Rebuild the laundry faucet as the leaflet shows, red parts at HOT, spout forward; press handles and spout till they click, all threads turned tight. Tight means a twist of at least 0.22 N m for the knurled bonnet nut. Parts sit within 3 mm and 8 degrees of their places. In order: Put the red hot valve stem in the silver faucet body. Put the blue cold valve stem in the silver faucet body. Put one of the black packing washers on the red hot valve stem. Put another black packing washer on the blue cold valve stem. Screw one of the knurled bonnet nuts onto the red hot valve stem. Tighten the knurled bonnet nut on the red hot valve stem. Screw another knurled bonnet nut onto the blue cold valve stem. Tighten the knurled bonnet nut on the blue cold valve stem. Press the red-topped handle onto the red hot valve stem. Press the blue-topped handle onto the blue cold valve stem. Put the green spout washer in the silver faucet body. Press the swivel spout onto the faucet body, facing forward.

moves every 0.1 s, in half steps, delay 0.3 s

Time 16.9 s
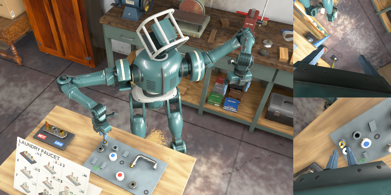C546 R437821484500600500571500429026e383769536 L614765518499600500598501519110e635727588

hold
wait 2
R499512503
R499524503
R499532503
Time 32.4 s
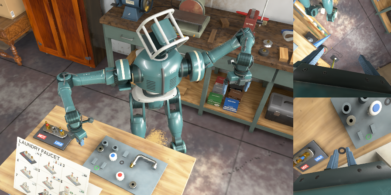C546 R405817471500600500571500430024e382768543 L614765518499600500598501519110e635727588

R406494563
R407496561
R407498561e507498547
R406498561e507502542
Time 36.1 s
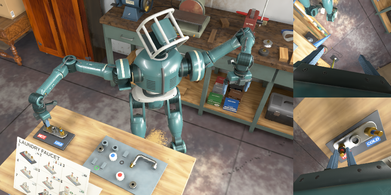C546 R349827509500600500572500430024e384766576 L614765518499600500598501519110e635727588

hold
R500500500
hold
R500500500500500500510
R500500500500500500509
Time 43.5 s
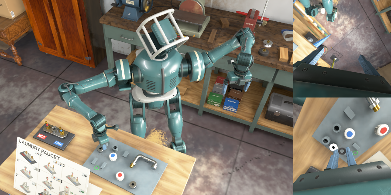C546 R436820468500600499549499413024e387771525 L614765518499600500598501519110e635727588

R404484547501488502500e489492583
R404486547503488501500e496494579
R402492548502488499500e499496577
R402496548500488500500e503496571
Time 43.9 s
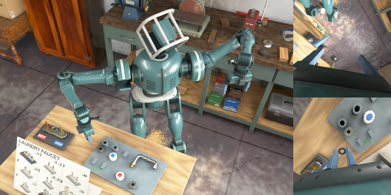C546 R415816478500600499557499418024e382768546 L614765518499600500598501519110e635727588

R402498548500488500500e506494562
R402498548501488502500e508494555
R412500544501488502500e507498542
R424504537501490502500
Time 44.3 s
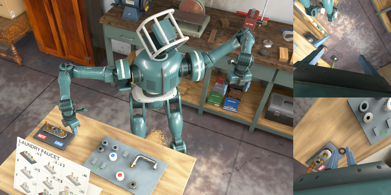C546 R394814488501600500564499423024e381767562 L614765518499600500598501519110e635727588

R453510524500494500500
R479518512
R494516502
R498512501
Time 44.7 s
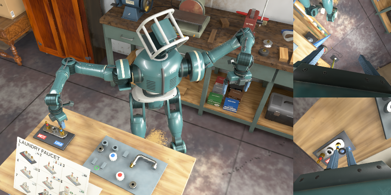C546 R375815497500600500570500429024e383766572 L614765518499600500598501519110e635727588

hold
hold
hold
hold
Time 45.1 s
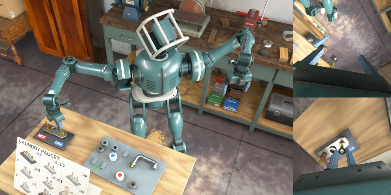C546 R372818499500600500571500429024e383766573 L614765518499600500598501519110e635727588

hold
R499502498
R499508498
R499510498
R500510500
R498512501
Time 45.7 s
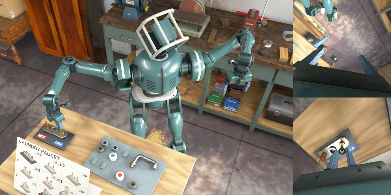C546 R372818499500600500571500429024e383766573 L614765518499600500598501519110e635727588

R498512501
R500512500
R500510500
R500510500
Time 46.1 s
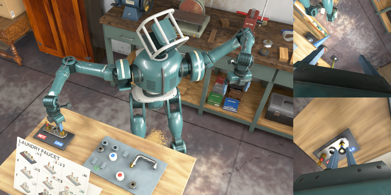C546 R372821499500600500571500429024e383766573 L614765518499600500598501519110e635727588

R500512500
R500512500
R500510500500498500500
R500510500
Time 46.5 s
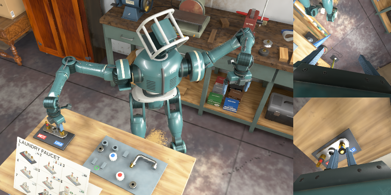C546 R372823499500600500571500429024e383766573 L614765518499600500598501519110e635727588

R500512500
R500512500
R500512500
R500510500
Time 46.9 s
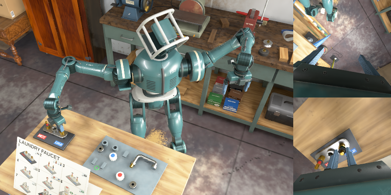C546 R372825499500600500571500430024e383766573 L614765518499600500598501519110e635727588

R500510500
R500508500
hold
hold
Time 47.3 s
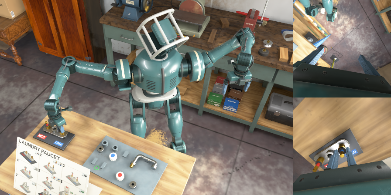C546 R372828499500600500571500430024e383766573 L614765518499600500598501519110e635727588

R500500500500500500510
hold
hold
hold
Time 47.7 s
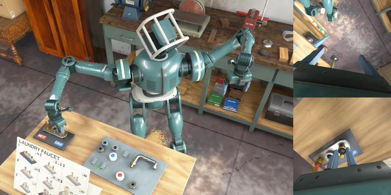C546 R372829499500600500571500430024e383766573 L614765518499600500598501519110e635727588

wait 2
R500484500e500504500
R502462499e500506500
R506440498e500502500
R515432494500500500514e499502496
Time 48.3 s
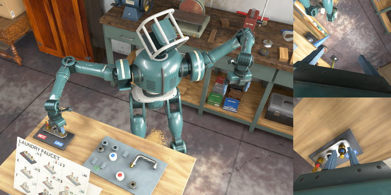C546 R372829499500600500571500430034e383766573 L614765518499600500598501519110e635727588

R544450481
R575478467
R594496460
R598504459
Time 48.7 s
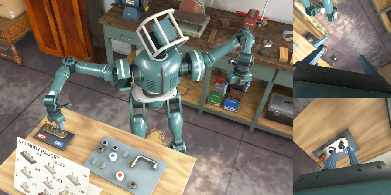C546 R374817498500600500571500430036e383766573 L614765518499600500598501519110e635727588

R598508459
R598514461e496508438
R597522461500500500500e497514430
R594528460
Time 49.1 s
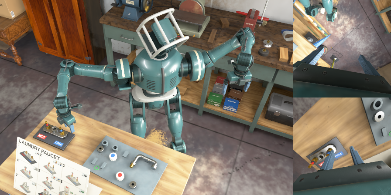C546 R392815490500600500571500430048e382766565 L614765518499600500598501519110e635727588

R592532461
R589540464
R580540468
R565538473
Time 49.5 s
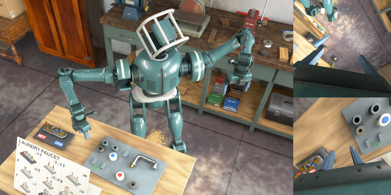C546 R412819482500600500571501430048e381768550 L614765518499600500598501519110e635727588

R539532483
R515526494
R502520499
R500512500
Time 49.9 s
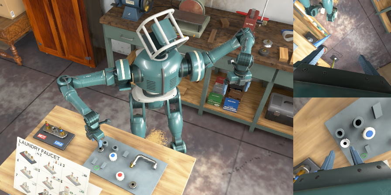C546 R430827475500600501571501430048e384770535 L614765518499600500598501519110e635727588

R500506500
R500502500
hold
hold
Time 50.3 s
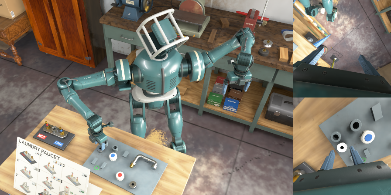C546 R431831474500600500571500430048e384771533 L614765518499600500598501519110e635727588

hold
R498514501
R498528501
R499532503
R501526502
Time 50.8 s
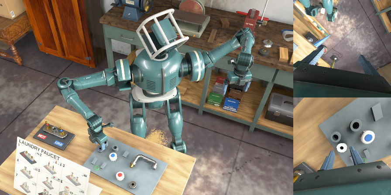C546 R432832474500600500571500430048e384771533 L614765518499600500598501519110e635727588

R500520500
R500512500
hold
R500502500
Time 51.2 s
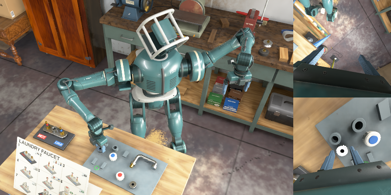C546 R431838475500600500571500430048e384772532 L614765518499600500598501519110e635727588

R500500500500500500460
R500500500500500500460
R500500500500500500460
R500500500500500500463
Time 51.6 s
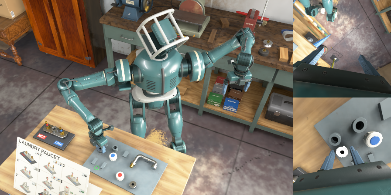C546 R431839475500600500571500430048e384772532 L614765518499600500598501519110e635727588

hold
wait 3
R500482500
R500462500
R494442502
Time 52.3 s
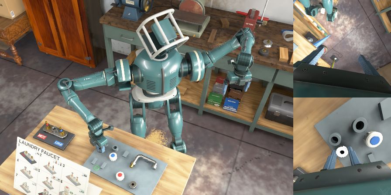C546 R431839475500600500571500430037e384772532 L614765518499600500598501519110e635727588

R485430506
R465436515
R441450524
R421462534
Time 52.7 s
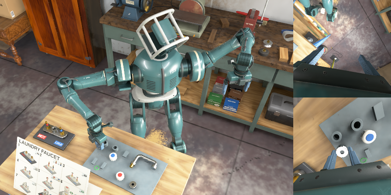C546 R430830475500600500571500430037e384771533 L614765518499600500598501519110e635727588

R406470540
R402474541e493494584
R402474541e498500580
R402476541
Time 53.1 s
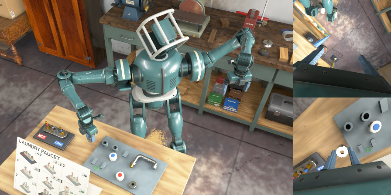C546 R417820481500600500571500430037e382768545 L614765518499600500598501519110e635727588

R401478544
R401480544
R400484542
R400490542e507502536
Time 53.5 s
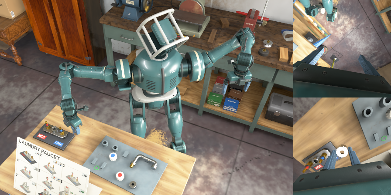C546 R396815489500600500571500430037e381767562 L614765518499600500598501519110e635727588

R400494542e507502529
R399496543e505504526
R400498542
R410500538
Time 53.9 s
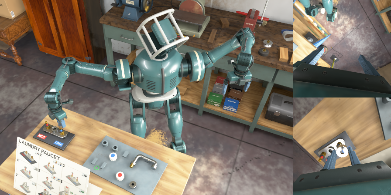C546 R374812499500600500571500430037e383766572 L614765518499600500598501519110e635727588

R423504533
R450510521
R476516509500500500500
R493516503
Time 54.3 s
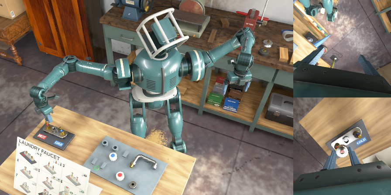C546 R354812507500600500571500430037e384766576 L614765518499600500598501519110e635727588

R499512498
R502506499
hold
hold
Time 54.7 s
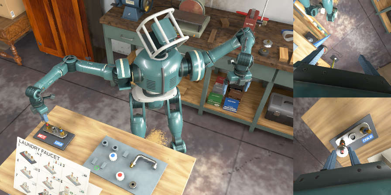C546 R349815510500600500571500430037e384766576 L614765518499600500598501519110e635727588

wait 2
R500502500
R499506498
R499508498
R500510500
R500510500
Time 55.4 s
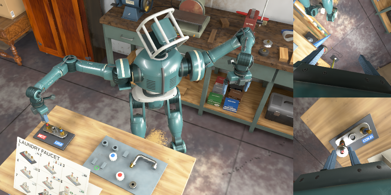C546 R349816509500600500571500430037e384766576 L614765518499600500598501519110e635727588

R500510500
R500510500
R500510500
R500510500
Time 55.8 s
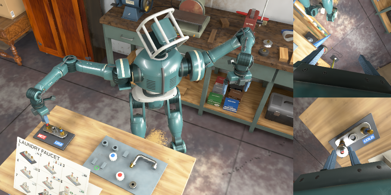C546 R349818509500600500571500430037e384766576 L614765518499600500598501519110e635727588

R502510499
R502510499
R500510500e500510500
R498510501
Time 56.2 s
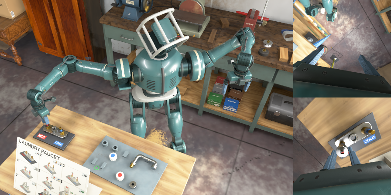C546 R349820509500600500571500430037e384766576 L614765518499600500598501519110e635727588

R500510500
R500510500
R500510500
R500510500
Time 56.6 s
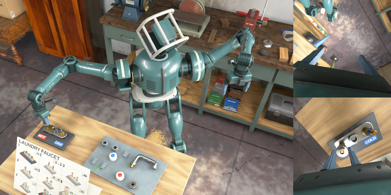C546 R349822509500600500571500430037e384767576 L614765518499600500598501519110e635727588

R500510500
R500510500
R500510500
R500510500
